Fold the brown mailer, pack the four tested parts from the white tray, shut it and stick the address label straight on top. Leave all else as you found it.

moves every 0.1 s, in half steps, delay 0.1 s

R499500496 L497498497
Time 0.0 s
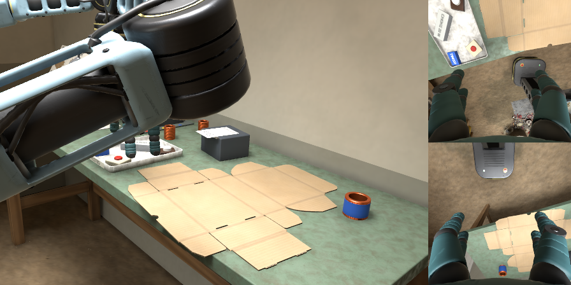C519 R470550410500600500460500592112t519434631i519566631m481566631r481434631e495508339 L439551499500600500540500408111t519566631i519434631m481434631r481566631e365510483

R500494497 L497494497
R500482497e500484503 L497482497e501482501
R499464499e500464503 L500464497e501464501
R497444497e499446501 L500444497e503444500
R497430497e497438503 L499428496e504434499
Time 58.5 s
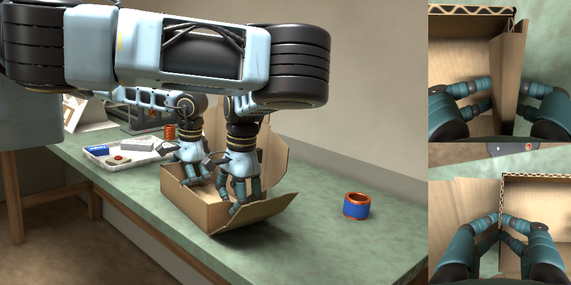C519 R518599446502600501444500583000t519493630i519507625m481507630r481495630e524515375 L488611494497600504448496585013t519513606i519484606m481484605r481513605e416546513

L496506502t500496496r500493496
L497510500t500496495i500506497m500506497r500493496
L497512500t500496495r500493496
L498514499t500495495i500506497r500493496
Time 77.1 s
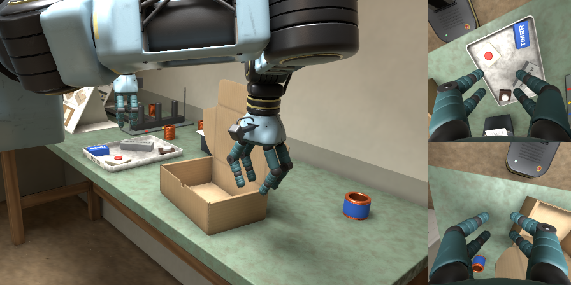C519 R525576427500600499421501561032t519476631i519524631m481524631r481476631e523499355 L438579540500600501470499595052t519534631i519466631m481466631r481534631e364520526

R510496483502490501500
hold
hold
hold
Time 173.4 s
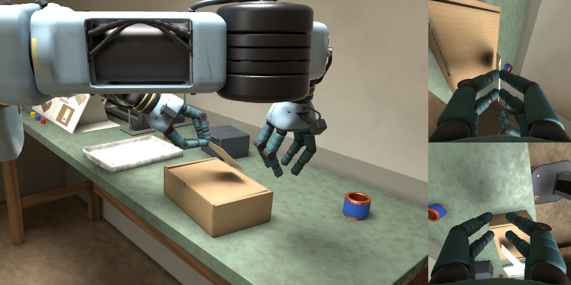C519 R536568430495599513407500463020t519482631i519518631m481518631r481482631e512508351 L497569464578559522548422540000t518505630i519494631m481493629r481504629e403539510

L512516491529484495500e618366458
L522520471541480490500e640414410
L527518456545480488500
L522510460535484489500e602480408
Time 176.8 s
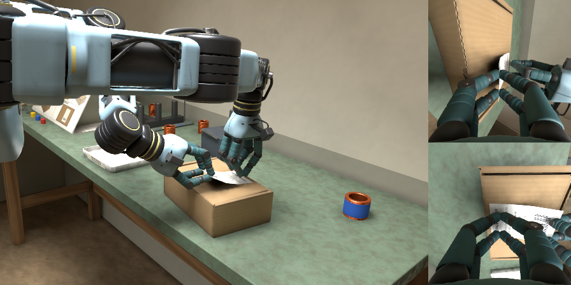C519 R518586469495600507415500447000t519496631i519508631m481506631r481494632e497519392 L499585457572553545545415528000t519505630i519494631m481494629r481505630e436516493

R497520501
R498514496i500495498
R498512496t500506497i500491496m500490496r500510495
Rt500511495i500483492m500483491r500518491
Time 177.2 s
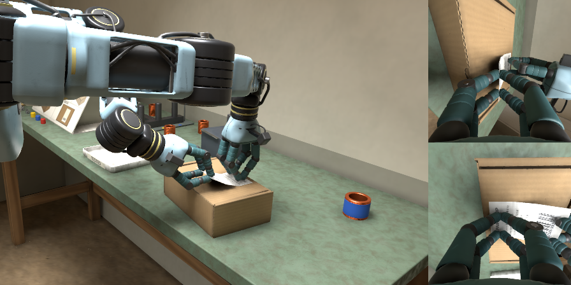C519 R518589470496600507415500447000t519496631i519508631m481506631r481494632e496521394 L499585457571554545546416529000t519505631i519494631m481494629r481505630e435516493

Rt500515492i500478488m500477487r500524486
hold
hold
Rr500522487 Lt500490495i499518490m499514493r499489494
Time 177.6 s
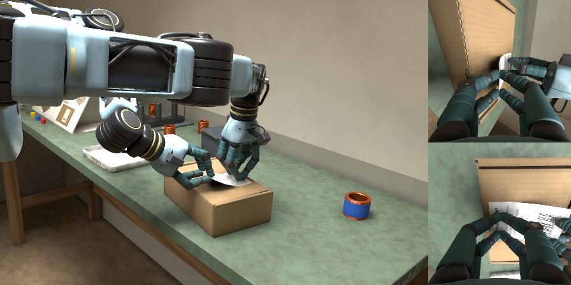C519 R518589470496600507415500447000t519497630i519508630m481506631r481495631e496521394 L499585457571554545546416529000t519505631i519494631m481494629r481505630e435516493

Rt500513493 Lt500497498i500506497m500505498r500496498
Lt500501500i500499500m500499500r500501500
Lt500503500i500497500m500497500r500503500
Lt500505500i500495500m500495500r500505500
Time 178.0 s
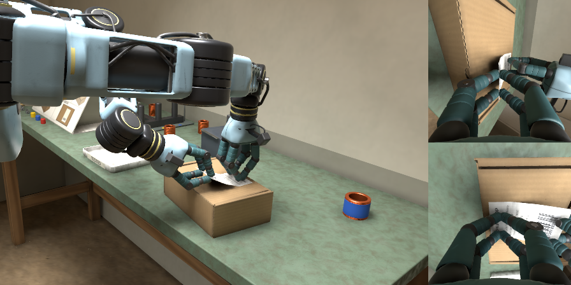C519 R518589470496600507415500447000t519497630i519507630m481506631r481495631e496521394 L499585457571554545546416529000t519506631i519493631m481493630r481506630e435516493

Lt500511500i500489499m500489500r500511500
Li500489499m500491501r500509501
Lt500506500i500490499m500496501
hold
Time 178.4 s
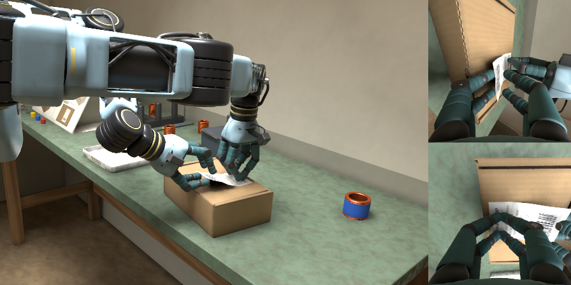C519 R518589470496600507415500447000t519497630i519508630m481506631r481495631e496521394 L499585457571554544546416529015t519515631i519484631m481484630r481514630e435516493

Lm500500501
R498510496
R498512496 Li500501500
hold
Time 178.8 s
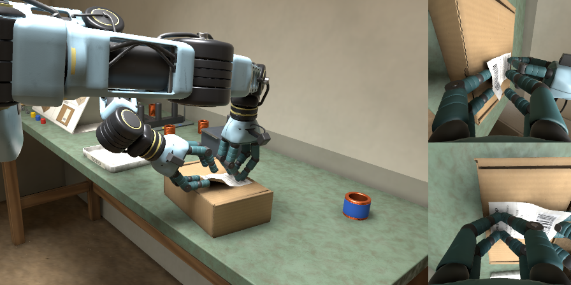C519 R518589470496600507415500447000t519497630i519508630m481506631r481495631e496521394 L499585457571554544546416528022t519517631i519479631m481483631r481516631e435516494

L498500499i500502500
L498498499i500503500
R499514497 L488494493499500502500
L476488485498500503500i500503500
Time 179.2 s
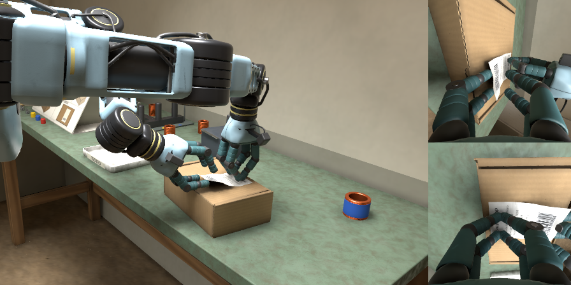C519 R518589470496600507415500447000t519497630i519507630m481506631r481495631e496521394 L498585457571554544546416528020t519517631i519480631m481483631r481516631e435516493

L464484478497500505500
L460478478497500505500
L453470492494500510500
Re499508497 L446458511489500517500e466460540
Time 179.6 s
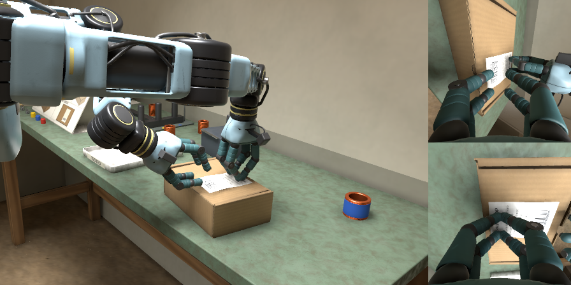C519 R518589470496600507415500447000t519497630i519507630m481506631r481495631e495521394 L494583455570556544548417530018t519517631i519483631m481483631r481516631e435515494

L438450547484500526500e432440568
L437442579484500530500e395434590
Re501502498 L437442609483498532500e364432599
L440442627481498531500e337442592
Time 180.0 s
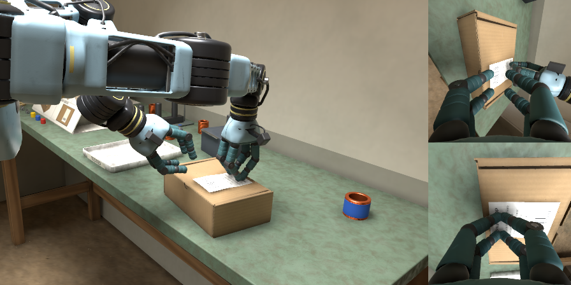C519 R518589470496600507415500447000t519497630i519507630m481506631r481495631e495521395 L486576459564566540556425534017t519517631i519483631m481483631r481517631e427508502

L442442636482498529500e321450580
L446446633481500526500e323464558
L461460598486500519500e364480538
hold
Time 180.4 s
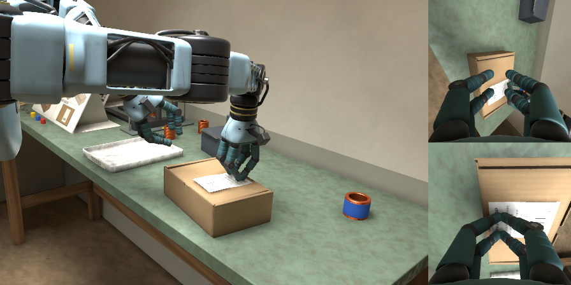C519 R518589470496600507415500447000t519497630i519507630m481506631r481495631e495520395 L476568479553578533567438541017t519517631i519483631m481483631r481517631e402500516

L492488524
hold
hold
hold
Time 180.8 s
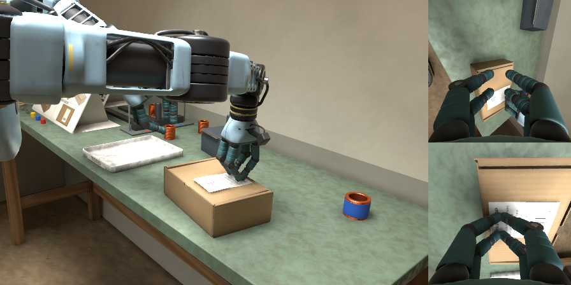C519 R518589470496600507415500447000t519497630i519507630m481506631r481495631e495520395 L473565486549582530569443543017t519517631i519483631m481483631r481517631e392499518

R491500492
R482490487
R467488477
R457492471
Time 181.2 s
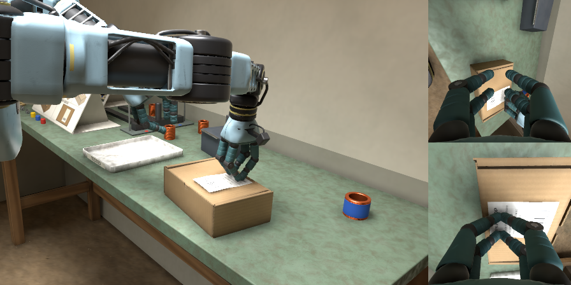C519 R517589469496600507415500447000t519497630i519507630m481506631r481495631e496520393 L474566486549582530569443544017t519517631i519483631m481483631r481517631e392499518

R461504471
R473516479
R486518489
R494512494
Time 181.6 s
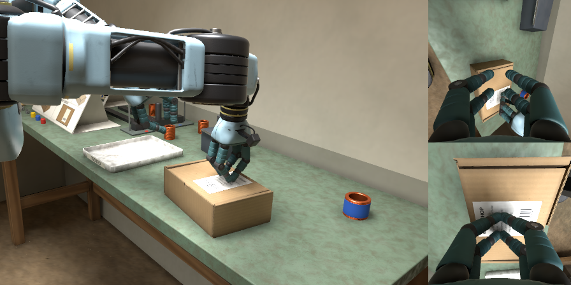C519 R512589466496600507415501447000t519497630i519507630m481506631r481495631e501519387 L473565486549582530569443543017t519517631i519483631m481483631r481517631e392499518

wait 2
L499500497
hold
R496508495
R489498491
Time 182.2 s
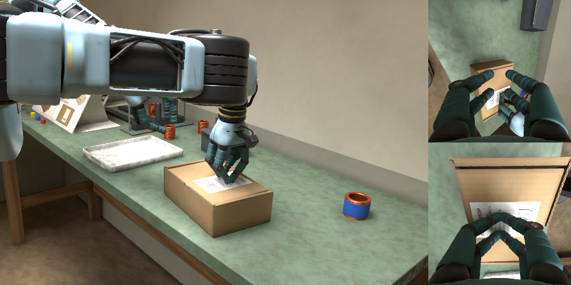C519 R511589466496600507415501447000t519497630i519507630m481506631r481495631e501519387 L473566486549582530569443543017t519517631i519483631m481483631r481517631e392499518

R479490485
R467490477
R459494472e517490473
R464506475e512494481
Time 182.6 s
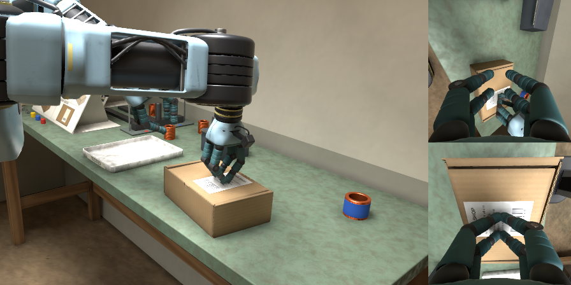C519 R508588464496600507415500447000t519497630i519507630m481506631r481495631e502519385 L474566486549582530570443544017t519517631i519483631m481483631r481517631e392499518

R476516483
R489516491
hold
hold
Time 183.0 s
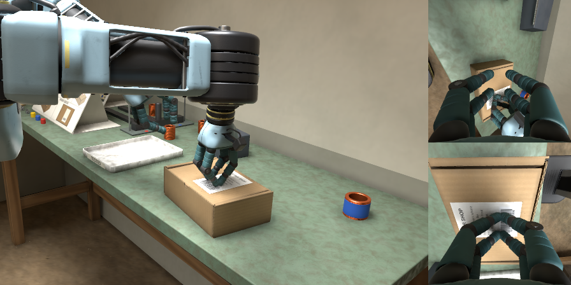C519 R505589462496600508415501447000t519497630i519507630m481506631r481495631e504518383 L473565486549582530569443544017t519517631i519483631m481483631r481517631e392499518

hold
R491498492
R482490487
R470490479
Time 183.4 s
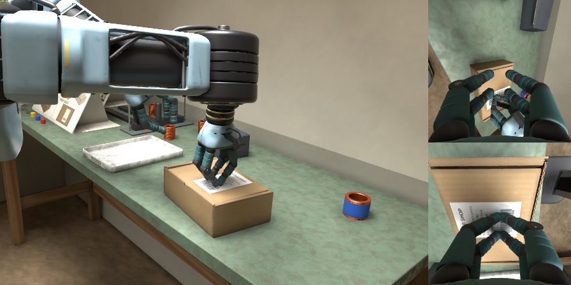C519 R504589461496600507415500447000t519497630i519507630m481506631r481495631e504517383 L473566486549582530569443544017t519517631i519483631m481483631r481517631e392499518

R464494475
R469506478
R479516485
R491518492
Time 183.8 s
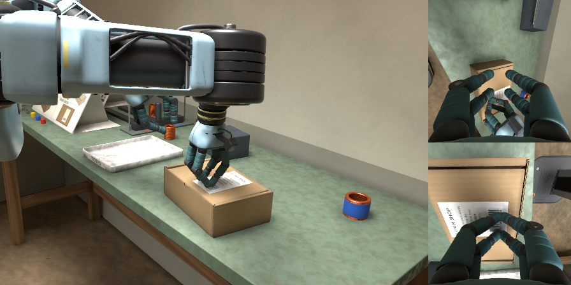C519 R500589458496600507415500447000t519497630i519507630m481506631r481495631e505517380 L473565486549582530569443543017t519517631i519483631m481483631r481517631e392499518

hold
hold
hold
R498490496
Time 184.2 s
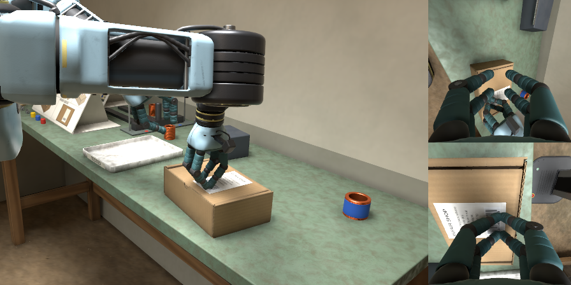C519 R499590458496600507415501447000t519497630i519507630m481506631r481495631e505517380 L473566486549582530569443544017t519517631i519483631m481483631r481517631e392499518

R499468494t500504497i500489494m500488493r500512493
R505442484502502501500t500488501i500507500m500507499r500492499
R516424470502506501500t500479501i500519501m500521500r500478500e518458464
R533422443500510500500t500478501i500521501m500521500r500478500
R548426419500516500500i500516501
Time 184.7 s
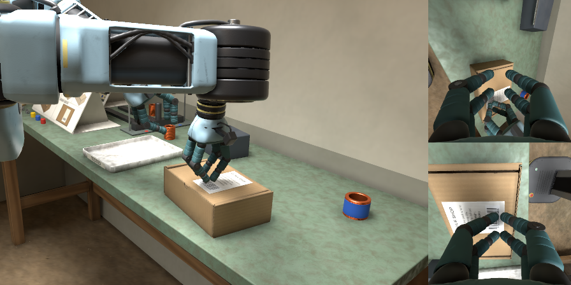C519 R500584457496600507415500448009t519487631i519512630m481511630r481489631e507514377 L474566486549582530569443544017t519517631i519483631m481483631r481517631e392499518

R561432401500520500500m500508500r500492500
R568434394500522500500
R571436389499522502500
R569436388499522502500e508474392
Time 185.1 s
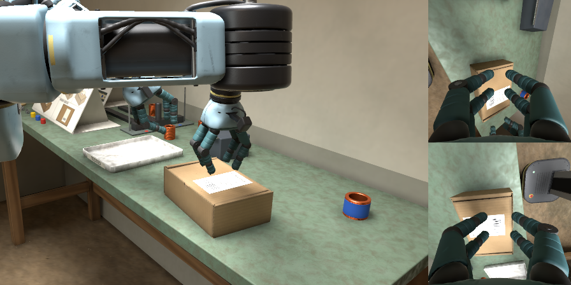C519 R508573444497600508410501456039t519472631i519527631m481527631r481473631e511509363 L474566486549582530569443544017t519517631i519483631m481483631r481517631e392499518

R569436388499522502500e501474395
R564440393497522501500e495472405
R547456421498516499500
R528474451
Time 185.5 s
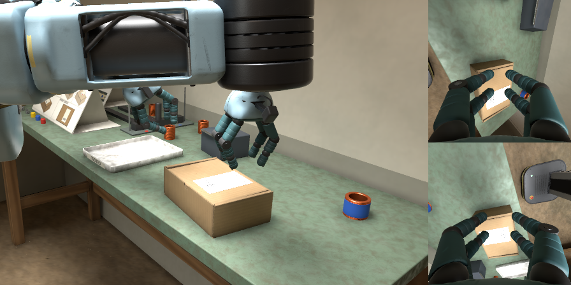C519 R519563428497600509406500467039t519472631i519528631m481528631r481472631e512505347 L474565486549582530569443543017t519517631i519483631m481483631r481517631e392499518

hold
hold
hold
hold
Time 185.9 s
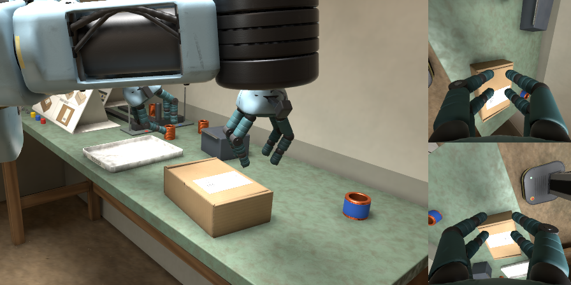C519 R522560422498600509404500470039t519472631i519528631m481528631r481472631e511503342 L474566486549582530569443543017t519517631i519483631m481483631r481517631e392499518

hold
hold
hold
hold
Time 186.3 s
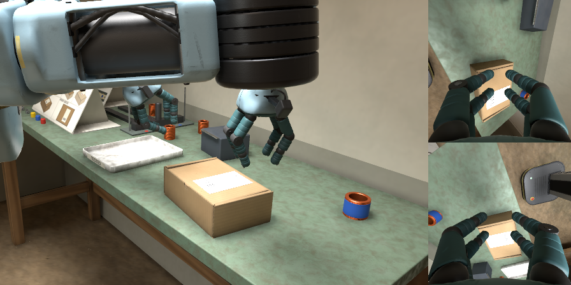C519 R522560422498600508404500470039t519472631i519528631m481528631r481472631e511503342 L474566486549582530569443543017t519517631i519483631m481483631r481517631e392499518

hold
hold
hold
hold
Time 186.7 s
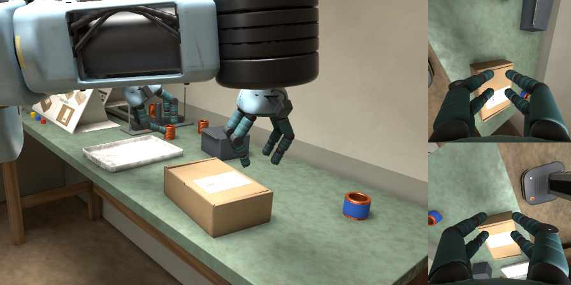C519 R522560422498600508404500470039t519472631i519528631m481528631r481472631e511503342 L474566486549582530569443543017t519517631i519483631m481483631r481517631e392499518

done
